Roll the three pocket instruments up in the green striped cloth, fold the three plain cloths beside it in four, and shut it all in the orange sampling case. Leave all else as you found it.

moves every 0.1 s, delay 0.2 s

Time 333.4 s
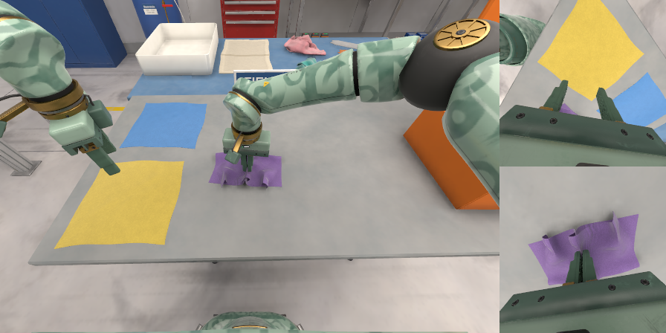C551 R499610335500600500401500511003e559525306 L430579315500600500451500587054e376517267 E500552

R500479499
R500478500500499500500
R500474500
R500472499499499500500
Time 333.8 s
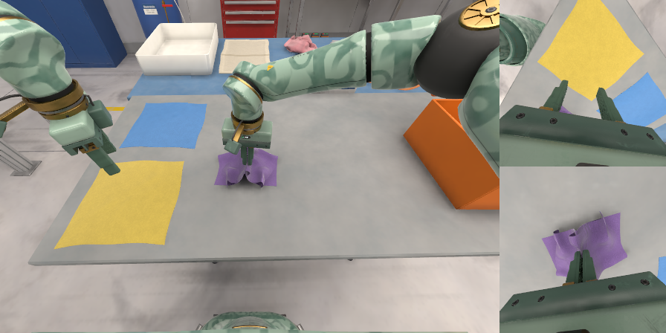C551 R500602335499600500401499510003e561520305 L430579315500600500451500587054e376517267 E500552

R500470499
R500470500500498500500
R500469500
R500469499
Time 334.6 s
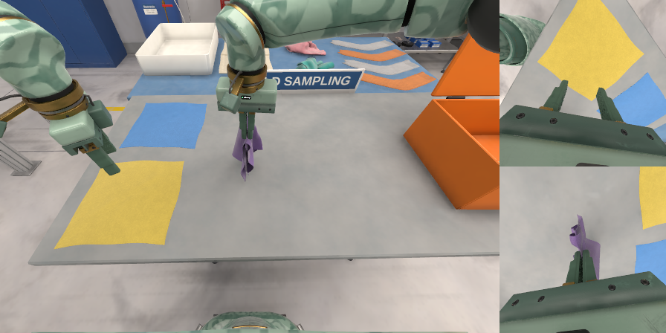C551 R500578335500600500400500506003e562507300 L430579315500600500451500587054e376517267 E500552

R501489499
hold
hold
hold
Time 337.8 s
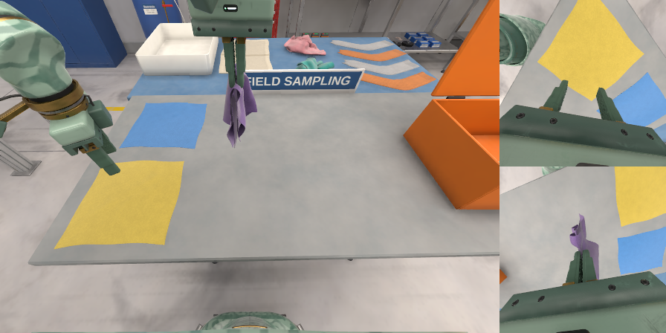C551 R495547334500600500400500505003e555493293 L430579315500600500451500587054e376517267 E500552

R501499499500500501500 B502484500
B502476500
R502500500 B502469499
B503462499
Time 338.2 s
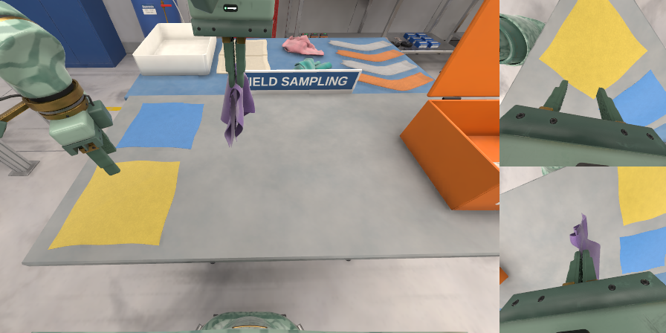C551 R495547333500600500400500505003e556493293 L430579315500600500451500587054e376517267 E500552

B504455500
B504450500
B505445499
B505441499
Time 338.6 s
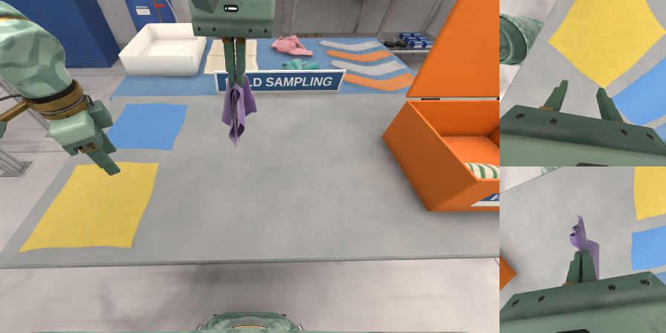C551 R495548334500600500400500505003e556493293 L430579315500600500451500587054e376517267 E500552

B506436500
B506432500
B506430499
B506427499
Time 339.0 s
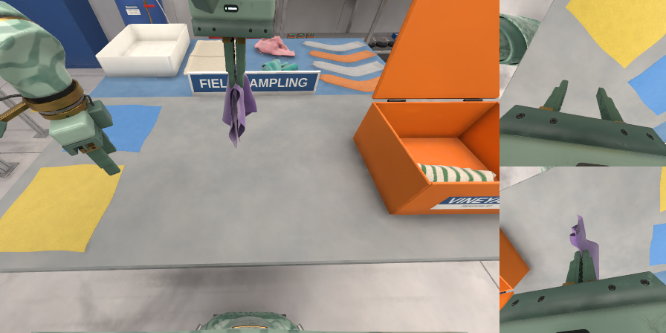C551 R495547334500600500400500505003e552493293 L430579315500600500451500587054e372517266 E500552

B506427499
B506426499
B506427499
B506428499
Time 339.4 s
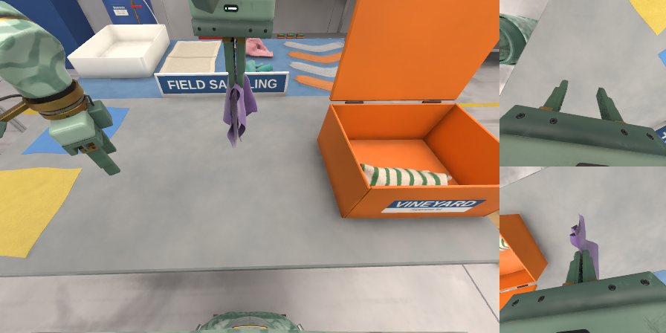C551 R495547334499600500400499505003e552493293 L430579315500600500451500587054e372517266 E500552

B506430500
B506433500
B506437499
B505441499
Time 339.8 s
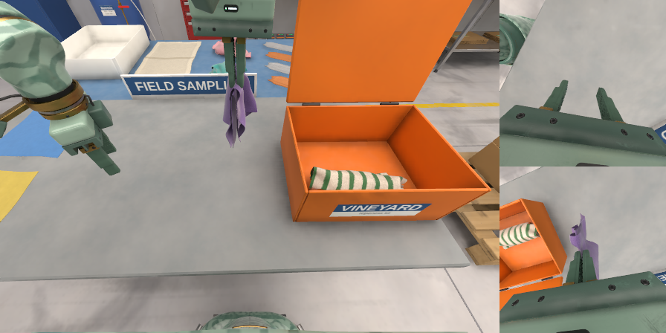C551 R495547334499600500400499505003e556493293 L430579315500600500451500587054e375517267 E500552

B504447499
B504452500
B504457500
B503464500
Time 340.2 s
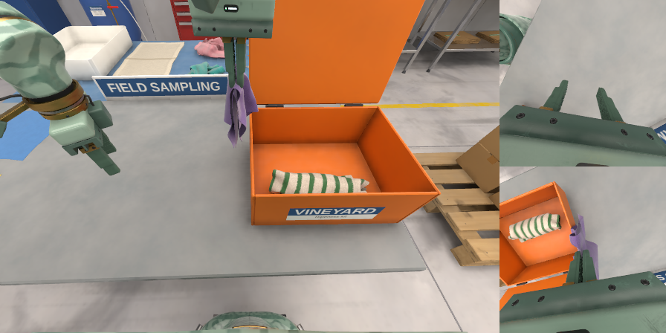C551 R495547334499600500400499505003e553493293 L430579315500600500451500587054e373517266 E500552

B502471499
B502479499
B501486500
hold
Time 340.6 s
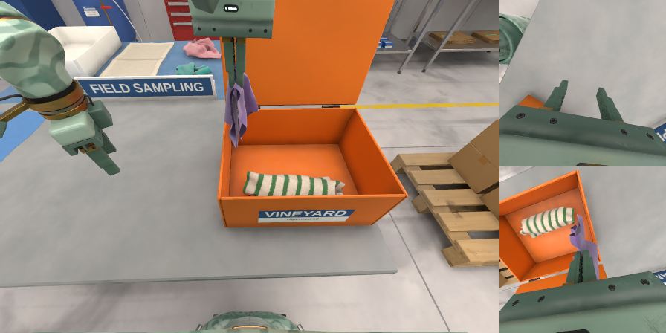C551 R495547334499600500400499505003e554493293 L430579315500600500451500587054e374517267 E500552

hold
hold
hold
hold
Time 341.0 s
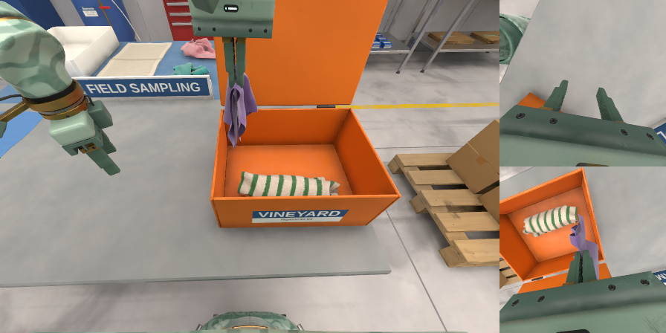C551 R495547334500600500400500505003e556493293 L430579315500600500451500587054e376517267 E500552

hold
hold
hold
hold
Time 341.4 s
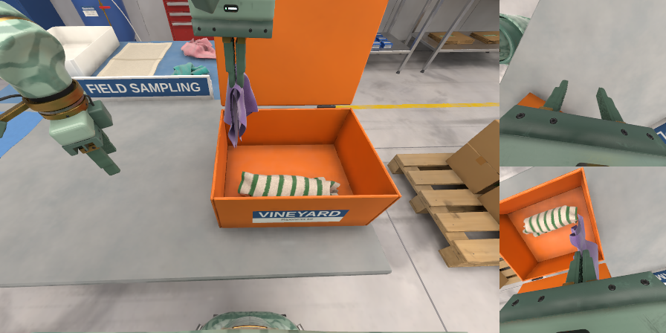C551 R495547334499600500400499505003e556493293 L430579315500600500451500587054e376517267 E500552

hold
hold
hold
hold
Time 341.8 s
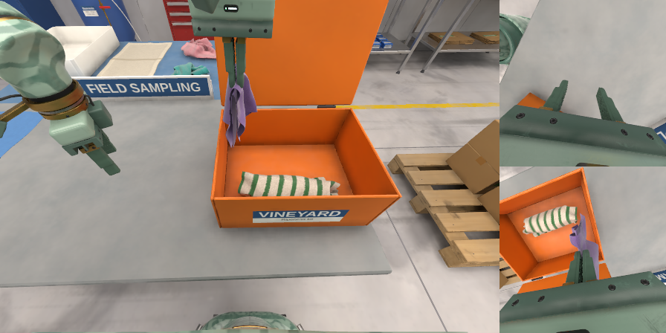C551 R495547334499600500400499505003e556493293 L430579315500600500451500587054e376517267 E500552

hold
hold
hold
hold
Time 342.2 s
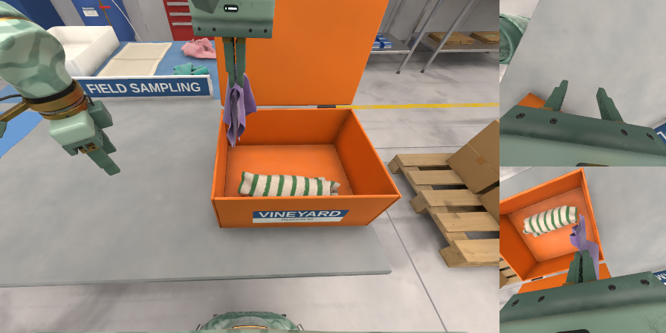C551 R495547334499600500400499505003e556493293 L430579315500600500451500587054e376517267 E500552

hold
hold
hold
hold
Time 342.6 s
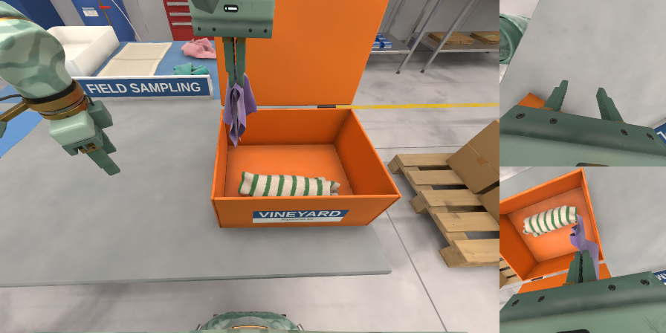C551 R495547334499600500400499505003e556493293 L430579315500600500451500587054e376517267 E500552

hold
hold
hold
hold
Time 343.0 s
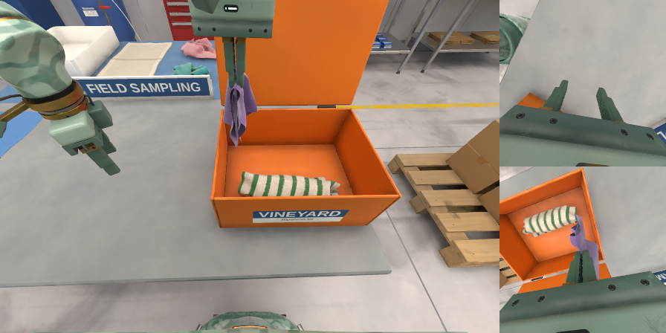C551 R495547334499600500400499505003e556493293 L430579315500600500451500587054e376517267 E500552

hold
R502505504
R504510509500499500500
R505515512
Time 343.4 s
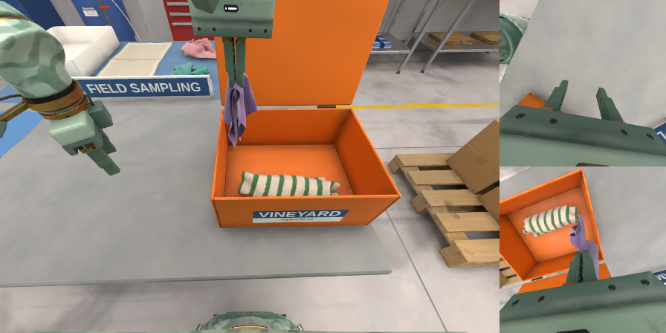C551 R496548334500600500400500505003e556494293 L430579315500600500451500587054e376517267 E500552

R505517513
R505519511501499499500
R503519509
R501522506500499500500
